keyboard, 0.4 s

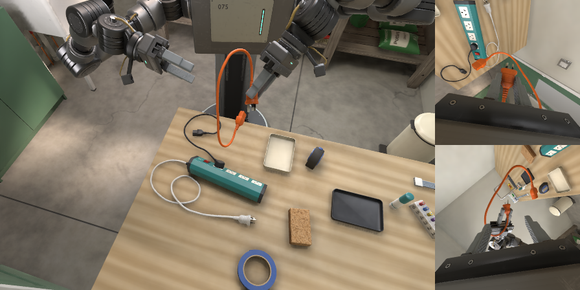R -75 461 500, 89 26 -37, -7 89 46, 72. L 88 487 453, -58 70 -40, -48 -70 -53, 26. Base. Camera 1667, -1 85 53, 100 1 0

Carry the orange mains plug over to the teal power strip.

R> a23 f36 s31 k12 q9 j7 L> d5 f13 w2 k2 e13 l10 x26
